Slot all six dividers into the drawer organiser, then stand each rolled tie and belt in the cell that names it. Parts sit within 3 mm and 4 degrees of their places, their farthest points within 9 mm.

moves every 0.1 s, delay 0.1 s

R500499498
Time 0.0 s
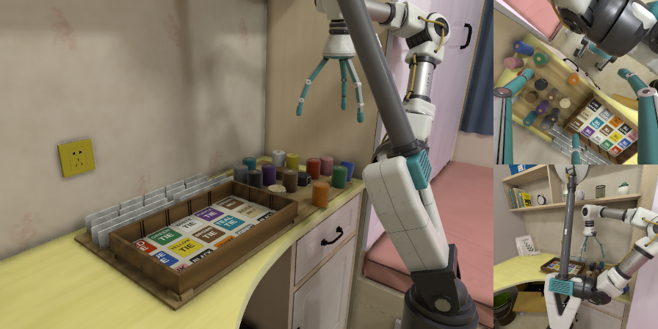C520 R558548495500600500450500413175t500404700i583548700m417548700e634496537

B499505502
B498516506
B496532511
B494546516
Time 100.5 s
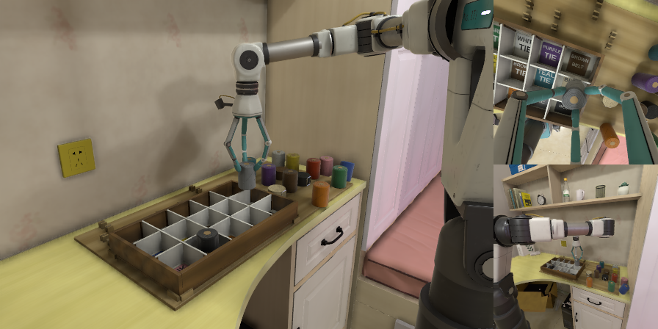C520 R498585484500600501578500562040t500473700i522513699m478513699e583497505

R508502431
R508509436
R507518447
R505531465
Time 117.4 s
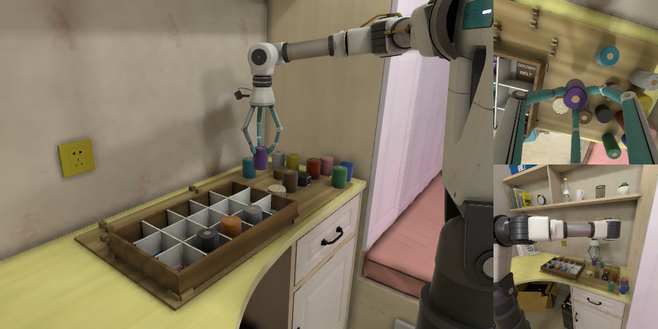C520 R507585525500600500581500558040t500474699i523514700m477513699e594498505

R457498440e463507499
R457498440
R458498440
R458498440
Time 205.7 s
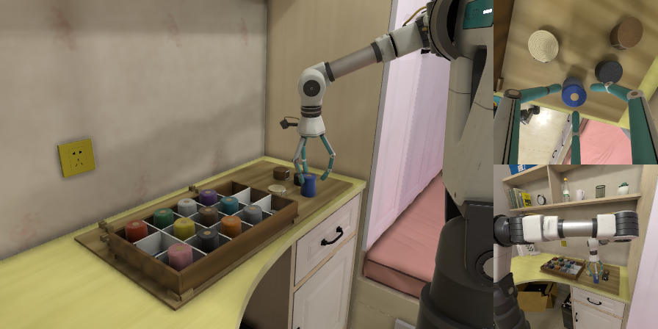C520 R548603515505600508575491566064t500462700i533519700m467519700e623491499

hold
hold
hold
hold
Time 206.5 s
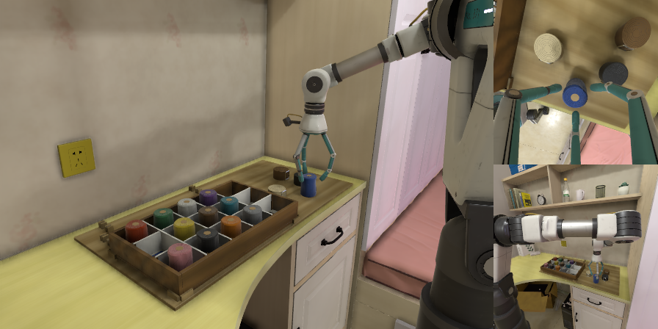C520 R547604515500600500575500566061t500464700i532519700m468518700e626491497

Rt500506500i495497500m505497500
Rt500502499m502499499
Rt500505499i493496499m507496499
Rt500502500i498499500m502499500
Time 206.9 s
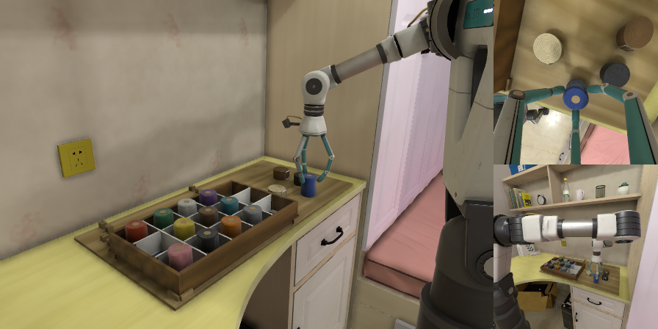C520 R547605515500600500575500566048t500470699i526515700m474515699e625491498

Rt500503500i496498499m504498500
R500497498t500504499i495497499m505497499
R500487498t500504499i496498499m504498499
R500476498t500502500
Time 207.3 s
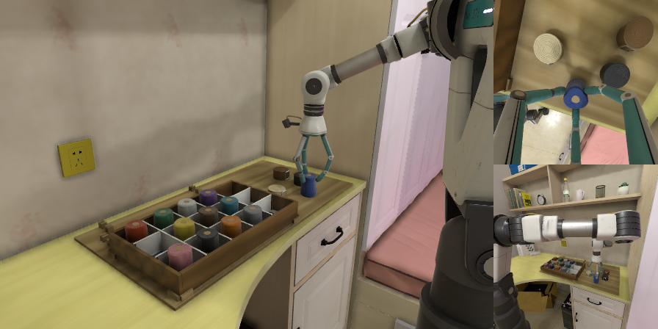C520 R547604515500600500575500566039t500474699i522512699m478513699e625491498

R500468499m501500500
R501467499i499500500
R501476498
Rm500499500
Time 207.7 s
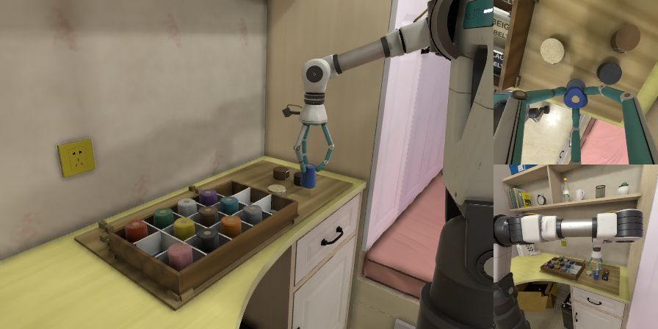C520 R547595515499600500575500566038t500474699i522513699m478513699e628490496

hold
Ri500499500
hold
hold
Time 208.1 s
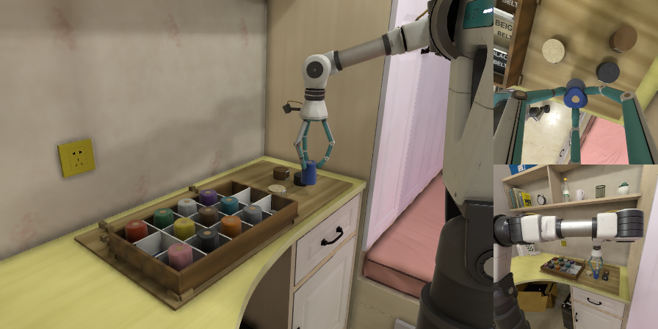C520 R547593515500600500575500566039t500474699i522513699m478512699e629490496

hold
R499484498
R496470494
R484461483m500501500e498502501
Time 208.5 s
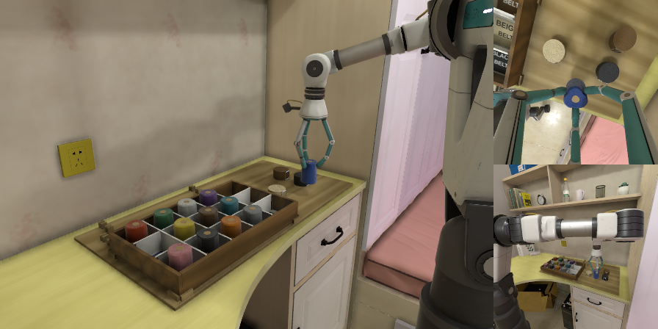C520 R547591515500600500575500566039t500474699i522512699m478512699e630490496

R472463470e484506507
R459474460500500499500
R453486454
R451495450
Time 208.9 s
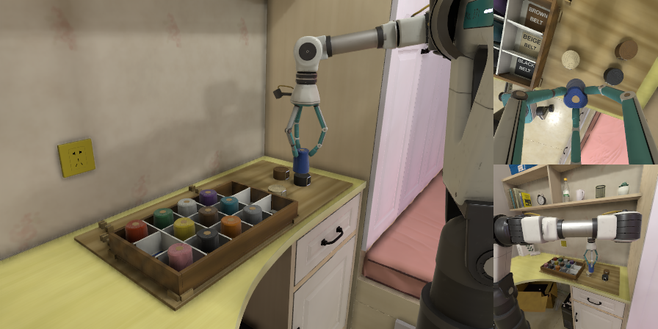C520 R537580505500600500575500566039t500474699i522512699m477513699e626491497

R450498449
R450499448
R449499448
R450499448
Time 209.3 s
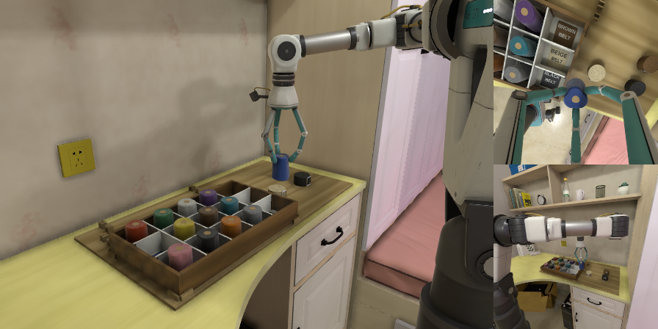C520 R520580488501600500575499566039t500474699i522512699m477513699e608493503

R450499449500500501500
R450498449
R450498449e435506496
R450498449e434505492
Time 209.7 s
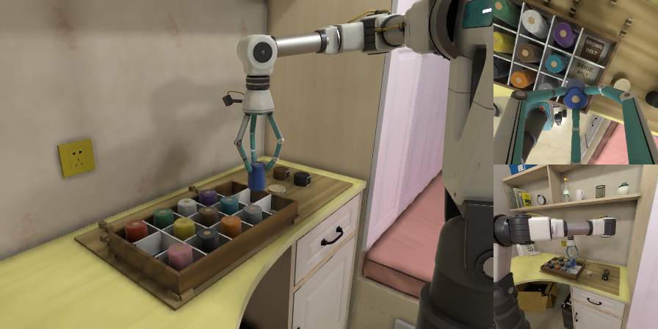C520 R502580471500600500575500566039t500474699i522512699m477513699e586496505

R450498449e434504488
R450498449e435503484
R451499449e437505480
R450499449e438505476
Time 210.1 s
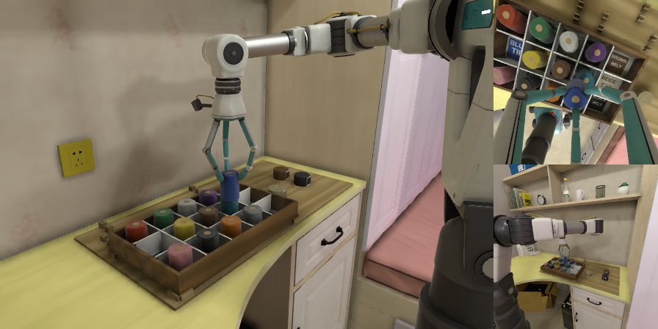C520 R485580454501600500575499566039t500474699i522512699m477513699e562497501

R450498449
R450498449
R450498449
R451500449
